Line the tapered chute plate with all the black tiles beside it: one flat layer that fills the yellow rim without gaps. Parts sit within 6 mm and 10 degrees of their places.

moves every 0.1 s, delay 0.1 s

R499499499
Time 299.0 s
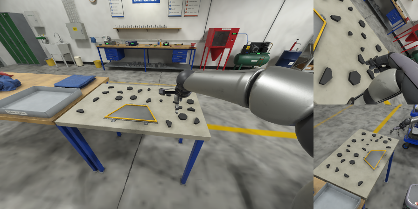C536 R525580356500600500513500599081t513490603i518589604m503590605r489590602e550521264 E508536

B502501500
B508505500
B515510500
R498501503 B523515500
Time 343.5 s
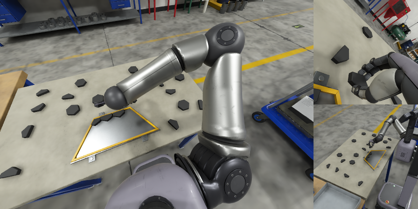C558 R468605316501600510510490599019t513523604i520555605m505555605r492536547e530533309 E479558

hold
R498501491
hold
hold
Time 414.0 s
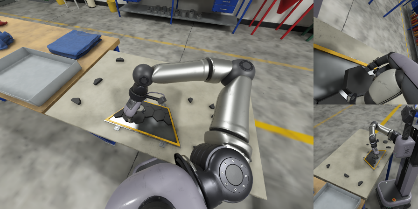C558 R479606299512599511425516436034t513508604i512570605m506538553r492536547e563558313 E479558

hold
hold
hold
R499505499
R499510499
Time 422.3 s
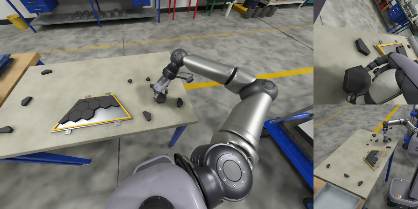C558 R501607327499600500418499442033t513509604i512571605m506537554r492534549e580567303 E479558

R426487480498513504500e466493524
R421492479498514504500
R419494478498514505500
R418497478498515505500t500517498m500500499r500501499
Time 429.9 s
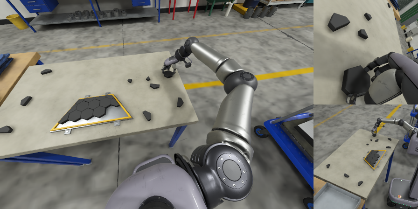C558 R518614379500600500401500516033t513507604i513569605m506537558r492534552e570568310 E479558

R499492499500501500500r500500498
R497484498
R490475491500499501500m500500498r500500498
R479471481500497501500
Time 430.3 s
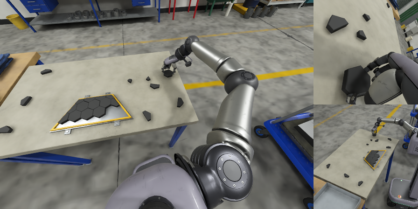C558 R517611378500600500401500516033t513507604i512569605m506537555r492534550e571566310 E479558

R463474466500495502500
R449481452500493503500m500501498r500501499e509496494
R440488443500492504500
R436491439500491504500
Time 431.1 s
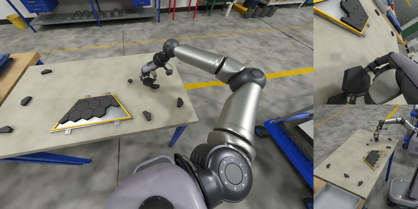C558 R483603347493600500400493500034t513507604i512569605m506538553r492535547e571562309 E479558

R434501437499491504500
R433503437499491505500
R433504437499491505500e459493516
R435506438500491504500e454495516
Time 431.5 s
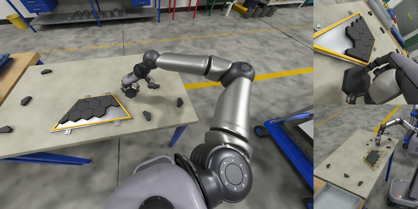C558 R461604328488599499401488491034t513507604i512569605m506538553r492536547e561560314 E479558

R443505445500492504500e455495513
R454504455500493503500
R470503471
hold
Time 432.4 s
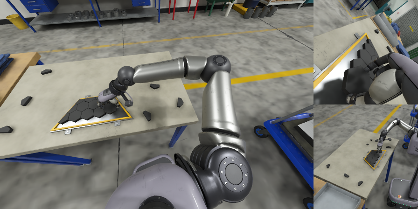C558 R444606311484599497403484482034t513507604i512569605m506538553r492536547e547558318 E479558

hold
R500505499
R500510499
R500514499
R499513499
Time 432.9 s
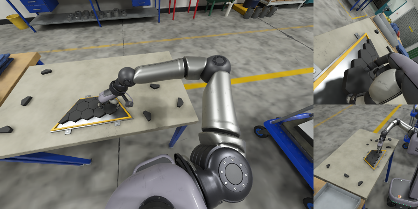C558 R444608311484599497403484482034t513507604i512569605m506538553r492536547e547559318 E479558

R498510501
R496506503t501513499i501488499r500501500
R496503504t500504500i500496500r500501500
Rt500499500i500501500r500499500
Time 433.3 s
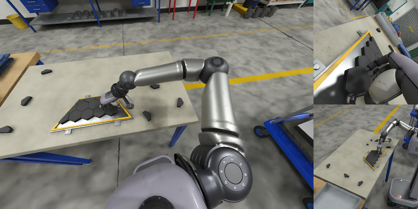C558 R444611312484599497403484482034t513507604i512570605m506538553r492536547e546560318 E479558

Rt500498500i500502500r500499500
Rt500497500i500503500
Rt500496500i500504500
Rt500497500i500505500m500499504r500499504
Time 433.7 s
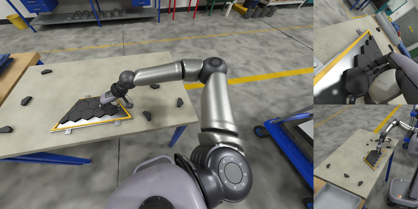C558 R443612312484599497403484482038t513504604i512572605m506538553r492535547e545560319 E479558

Rm500500505
Rm500500506r500500506
Rm500500505r500500505
Rm500499504
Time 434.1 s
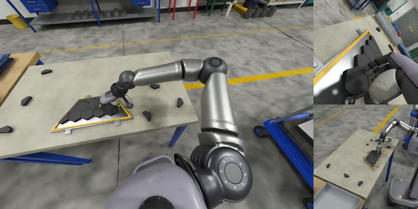C558 R443612312484599497403484482043t513502604i512577605m506537558r492534552e545560319 E479558

Rm500499503r500499502
hold
hold
R500491499t500498500i500502500
R501484500500500499500
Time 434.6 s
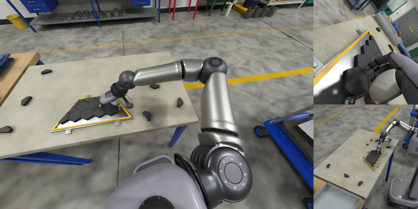C558 R443611312484599497403484482043t513501604i512577605m506536562r492534555e545560318 E479558

R509482506500501499500
R520485515500503498500
R537489528500507497500e534500492
R551491539501509495500e542504489
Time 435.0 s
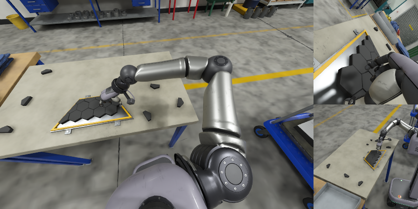C558 R449606317486599498402486485045t513500604i512578605m506536562r492534555e551558317 E479558

R561493547501511494500
R566495551501512494500
R567498552500512494500
R567502552500512494500
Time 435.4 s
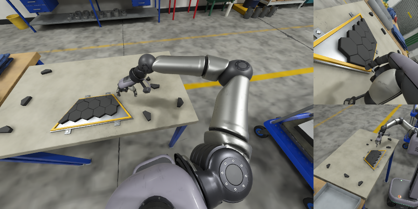C558 R468605332491600500400491498045t513500604i512578605m506536562r492534555e565560312 E479558

R567505552500512494500e533511483
R566507550500512494500
R558508544499511494500
R547508535499509495500
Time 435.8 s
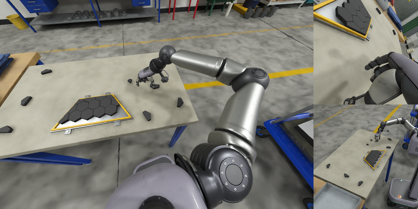C558 R489607348497600500401497511045t513500604i512578605m506536562r492534555e575563307 E479558

R530505523
hold
hold
hold
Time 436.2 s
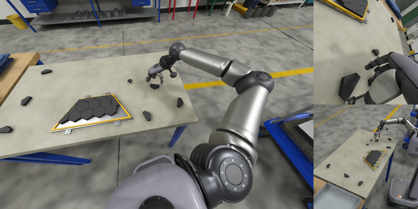C558 R497608354500600499401500515045t513500604i512578605m506536562r492534555e577563306 E479558

hold
hold
R499510499
R499518499501500500500t500505500i500496500
R499521499i500495500
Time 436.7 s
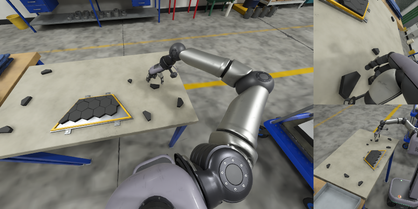C558 R497610355500600500401500515044t513500604i512578605m506536562r492534555e577564306 E479558

R499516499t500505500
R499509499t500505500i500495500
Ri500495500
Rt500504500
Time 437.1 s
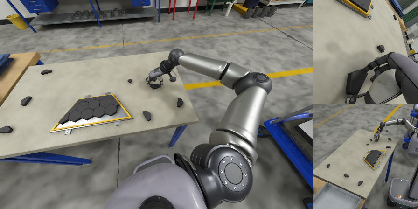C558 R497615354500600500401500515035t513506604i512572605m506536562r492534555e577565306 E479558

Rt500501500i500498500
Rt500506500i501493500m500500499r500500499
Rt500511500i501488500m500500497r500500497
Rt501513499i501487499
Rt501514499i501486499m500500497
Rm500500497r500500498
Rr500500498
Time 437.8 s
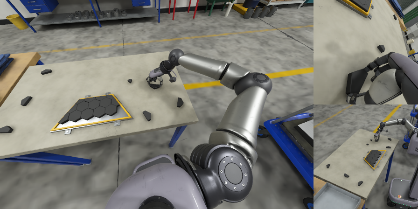C558 R497615354500600500401500515033t513508604i512570605m506536558r492534552e577565306 E479558

R499499499m500500497r500500498
R499492499
R498484498500501500500m500500497r500500498
R490475490500505501500
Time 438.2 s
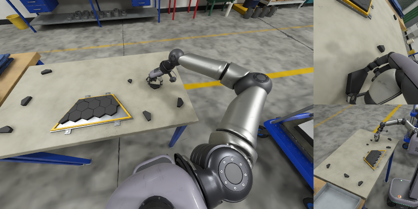C558 R497614354500600500401500515033t513508605i512570605m506536555r492534550e577564306 E479558

R480471479500510502500
R464474462501518503500m500501499r500501499e503489496
R451480447502524505500
R442488437503528506500
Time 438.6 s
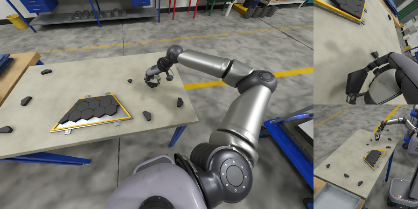C558 R490606347499600501404498528033t513508605i512570605m506537553r492534548e577561305 E479558

R438493433503530507500r500501499
R437499431503531507500e454475521
R437504432504531507500e434477527
R443506439504528508500e425483526
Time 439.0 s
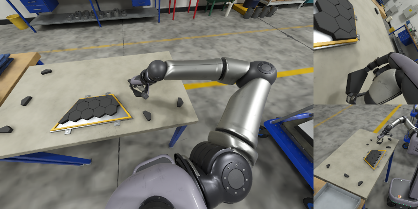C558 R471604327495600506418493556033t513508605i512570605m506537553r492535547e565553311 E479558

R452506450504524508500e425488520
R468503466503516506500e446493512
R482501481
hold
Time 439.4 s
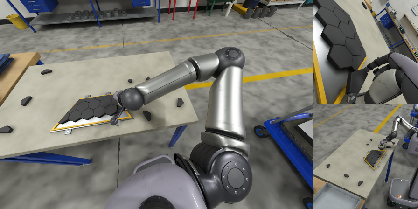C558 R457606313491599512434485574033t513508605i512570605m506537553r492535547e546550316 E479558

hold
hold
hold
R500505500500501500500
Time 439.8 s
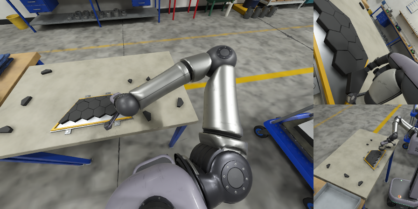C558 R456606311490599512436484575033t513508605i512570605m506537553r492535547e545550316 E479558

R500510500
R500514500
R500514500
R498510502
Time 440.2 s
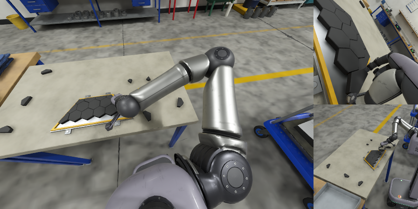C558 R456610312490599512436484575033t513508605i512570605m506537553r492535547e544551317 E479558

R497506504t501510499i501490499r500501500
Rt500503500i500497500
R498501502t500499500i500501500r500499500
Rt500498500i500502500r500499500
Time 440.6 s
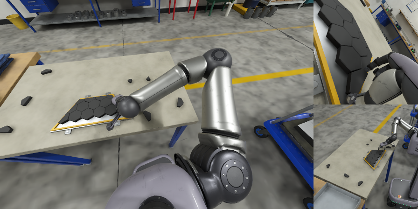C558 R455612313490599512436484575035t513506604i512571605m506537553r492536547e543552317 E479558

Rt500497500i500503500
Rt500496500i500504500
Rm500500502r500500502
Rm500500505r500499505
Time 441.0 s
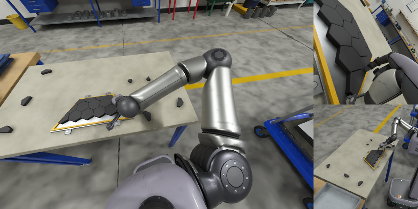C558 R455612313490599512436484575041t513503604i512575605m506537553r492535548e543552317 E479558

R499499499t500497500i500503500m500499506r500498505
R499494499m500499506r500499505
R499488499m500500505
R499484499r500500503
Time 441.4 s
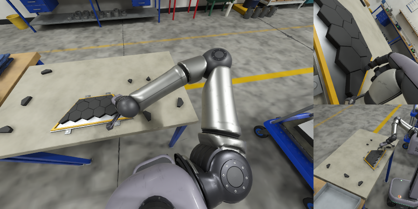C558 R455610313490599512436484575045t513500604i512578605m506536561r492533554e543551317 E479558

R500483499
R500488499
R500493500
hold
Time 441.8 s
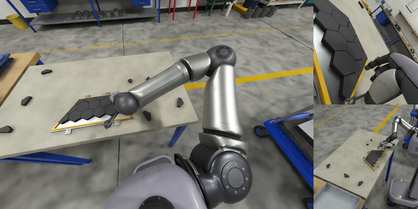C558 R455606313490599512436484575045t513500604i512578605m506537562r492533556e544549316 E479558

hold
R499499499
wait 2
Rt500499500i501502500m499500504
Rt500496500i503506500m499504519
Rt500493500i505509500m499523537
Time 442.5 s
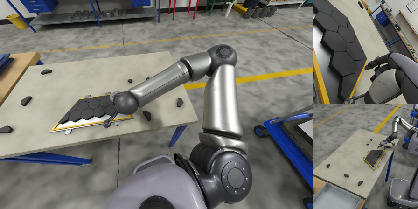C558 R455606313490599512436484575046t513499604i513579606m505537565r492533556e544549316 E479558

Rt500491499i506508499m499544537
Ri505505499m500544523
Rm502532507
Rm501516500
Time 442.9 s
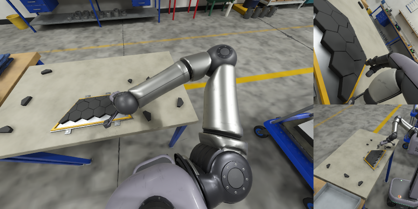C558 R455606313490599512436484575081t513490603i519588605m504579605r492533556e544549316 E479558

hold
hold
R500498511499495499500t500508501i500496501m500495500
R501496525498489498500t500516501i500488501m500487500
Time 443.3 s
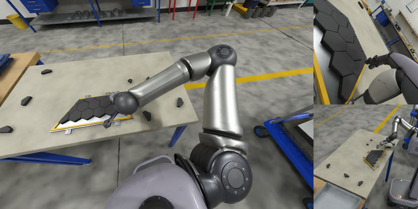C558 R455606313490599512436484575081t512490603i520589604m505589605r492533556e545549316 E479558

R504495546497479496500t500515501i500487501e532509496
R505495562496471495500t500512500i500489500m500488500e532514497
R506496572496466495500t500513500i500490500m500488500
R506497576497464496500t500513500i500489500m500488500
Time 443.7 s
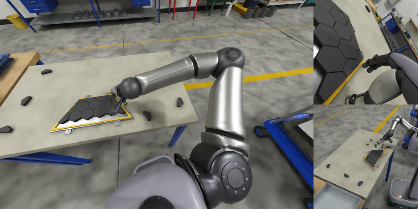C558 R456605327493600506420491560055t513507605i520574606m505574605r492533556e553552315 E479558

R505501578498464496500t500507500i500489500m500489500
R504505578499464496500t500504500i500495500m500495500e475531513
R504509570499466496500t500502500i500495500m500496500e464533514
R504510558499470497500t500504499i500498499m500499499r500500499e461531511
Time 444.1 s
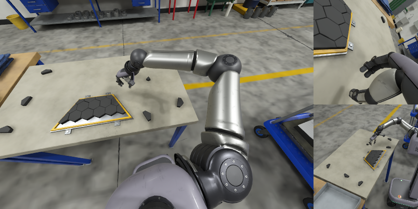C558 R458606351498600501403498525034t513516605i520564606m505563605r492533556e548560318 E479558

R503507539500479499500t500499500i500498500m501499500r500501500
R501504521t500502500i500498500m500499500
R500501508501495500500t500499500i500499500m500500501
Rm500499500
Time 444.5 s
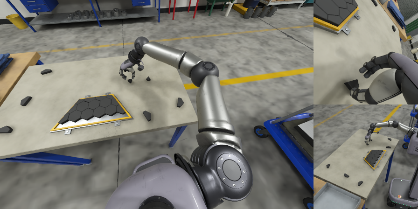C558 R459608364500600499400500503030t513518604i520561605m505561605r492534555e540566320 E479558

hold
hold
R499508499
R498516499t500504500i500496500m500496500
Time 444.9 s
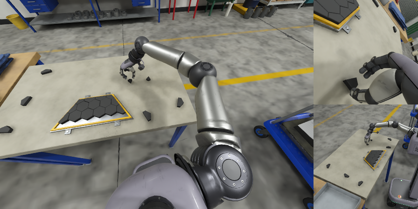C558 R459609364500600500400500503030t513518604i520560605m505561605r492534556e540566320 E479558

R498519499
R499516499t500504500i500496500m500496500
R499509499t500504500i500495500m500495500
hold
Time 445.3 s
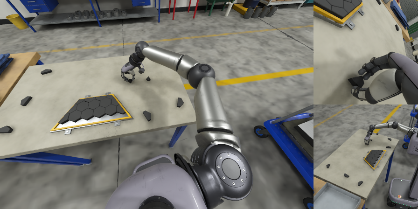C558 R459614364500600500400500503021t513522604i520555605m505556605r492534556e540568320 E479558

R499501499t500504500i500495500m500495500
Ri500495500m500495500
Rt500499500i500495500m500501500
Rt500503499i500499499m500499499
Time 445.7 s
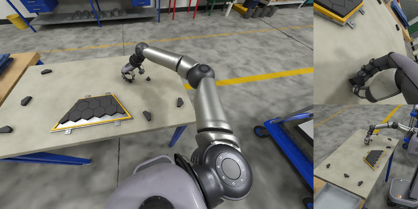C558 R459615364500600500400500503016t513523605i520551606m505552606r492534556e540568320 E479558

Rt501508498i499498499m500497499r500500498
Rt501510498m500496499
Rt501508498m500497499r500500497
Ri499496499m500496499
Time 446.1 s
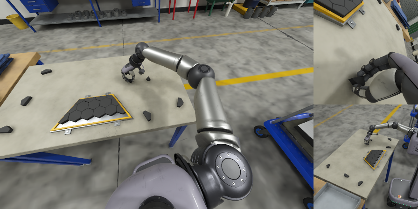C558 R459615364500600500400500503014t513525604i520552605m505552605r492534553e540568320 E479558

Rt500507498m500496498r500500498
Rr500500498
hold
Rt500508498r500500498
hold
Rr500500498
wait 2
Rr499501498
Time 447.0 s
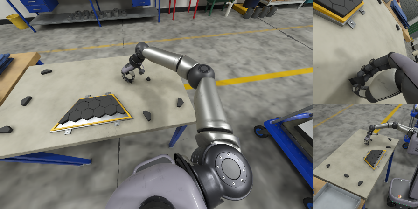C558 R459615364500600500400500503014t513525604i520551605m505552605r492535548e540568320 E479558

hold
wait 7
R500491499
R500483497500499500500
R500474486501494500500
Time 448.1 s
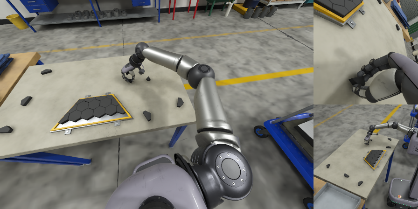C558 R459614364500600500400500503014t513525604i520551605m505552605r491535547e540567320 E479558

R501470471501488500500
R502474447500478500500
R503481428500470500500r500501500e522496497
R504490413499464500500t501509498e521500497
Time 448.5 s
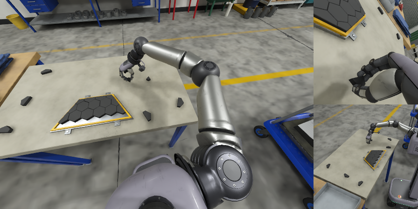C558 R459606354500600500401500488014t513525604i520551605m505552605r491535547e545564319 E479558

R504495407500461500500t501510497i500495498m500495498e518502497
R504501405500460500500t501511497e512503498
R504506407500461500500e504507500
R504509417499465499500m499494498
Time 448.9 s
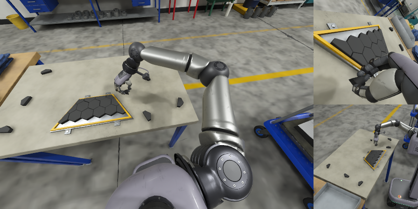C558 R460604326500600501414500449014t513525604i520551605m506552605r491536547e550564318 E479558

R504509433499472499500
R502506456499481500500
R501503476
hold
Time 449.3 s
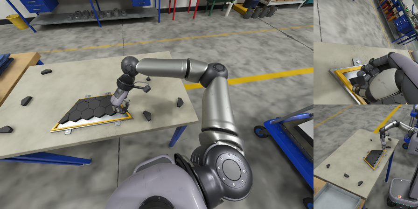C558 R462607307500600501432501426013t513525604i520550605m505552605r491536547e549566319 E479558

hold
hold
hold
R499505498
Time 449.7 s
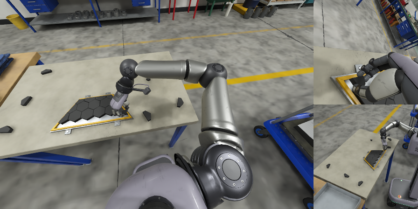C558 R462607305500600500434500425013t513525604i520550605m505552605r491536547e549566319 E479558

R498510498500500499500
R497511498
R497508499
R498506500
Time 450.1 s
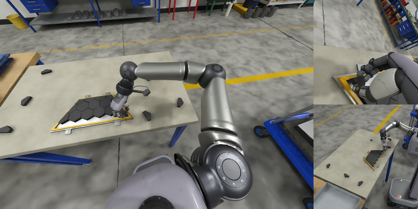C558 R461610305501600500434500425013t513525604i520550605m505552605r491536547e548567319 E479558

R499505500
R500505499
Rt501508498i499497499m500496498
Rt500503500i500499500m500498500
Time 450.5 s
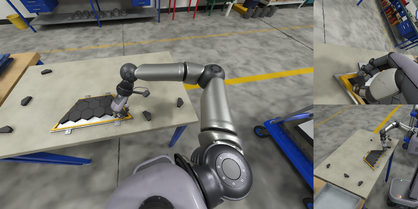C558 R461612305501600500434500425013t513525604i520550605m505552605r491536547e548567319 E479558

Rt500499500i500501500m500501500
Rt500498500i500502500m500502500
Rt500497500i500503500m500503500
Rt500496500i500504500m500504500
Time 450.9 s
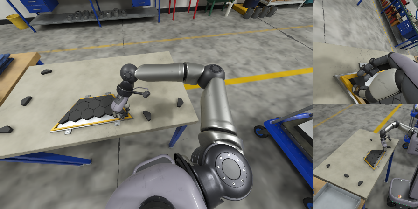C558 R461612305501600500434500425018t513523604i520553605m505554605r491536547e548567319 E479558

Rt500497500
Rt500499500
Ri500503500m500502500r500499503
Rr500498505
Rr501498506
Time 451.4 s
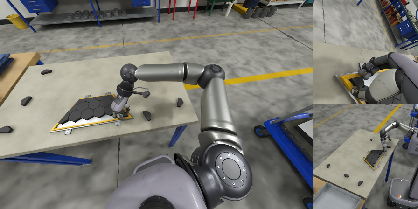C558 R461612305501600500434500425024t513521604i521557605m505558605r491536549e548567319 E479558

Rt500499500m501500500
Ri499501500r500500503
Rr500500502
Rr500500502
